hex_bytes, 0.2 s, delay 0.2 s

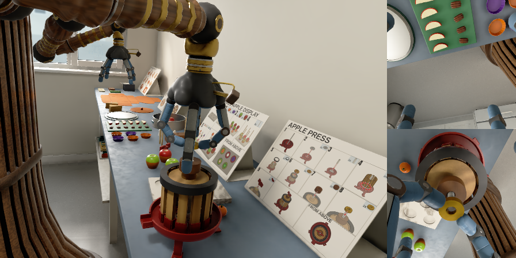R 16 225 618, 0 100 0, -100 0 8, 30, tips 0 -25 162, 116 0 177, 0 25 162, -119 0 176. L -408 192 1542, 0 100 0, 78 0 -63, 195, tips 0 110 179, 110 0 179, 0 -110 179, -110 0 179. Base. Camera 479, 3 28 96, 100 -9 0

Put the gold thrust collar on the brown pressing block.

7FF801807800800800EB9800800800800800800800800800800800800800800800800800800000800800800800800800800800800800800800800800800
